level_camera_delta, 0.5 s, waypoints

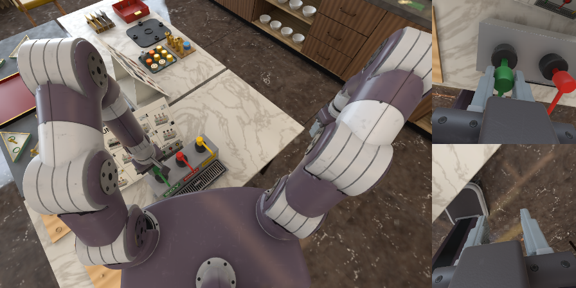R 393 639 388, 0 100 -1, 99 0 16, 48. L -227 708 263, -1 100 -1, 74 1 67, 29. Base. Camera 1708, 0 89 46, 100 0 0

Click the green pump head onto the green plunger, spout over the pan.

R500500500 L501510500500500500471
